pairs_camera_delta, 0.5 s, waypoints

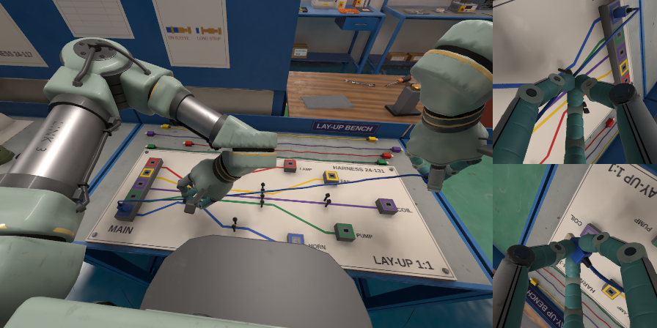R 376 25 373, 49 61 62, -87 26 43, 10, tips 0 -9 144, 14 5 146, -15 6 146. L -141 78 469, -65 43 62, -76 -35 -55, 0, tips 0 8 147, 7 -4 148, -6 -3 148. Base. Camera 1339, 0 -66 -75

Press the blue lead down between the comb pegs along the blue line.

R: position x=-26 y=-2 z=+2 rotation rx=+0.0 ry=+0.0 rz=+0.0 grip=-10 thumb thumb_x=+1 thumb_y=+1 thumb_z=+0 index index_x=-14 index_y=-3 index_z=-7 middle middle_x=+13 middle_y=-4 middle_z=-7 | L: position x=+5 y=+13 z=+68 rotation rx=+7.3 ry=-1.3 rz=-1.3 grip=+9 thumb thumb_x=+0 thumb_y=-15 thumb_z=-8 index index_x=-19 index_y=+11 index_z=-13 middle middle_x=+20 middle_y=+11 middle_z=-13 | base forward=+0 left=+0 turn_left=+0.0
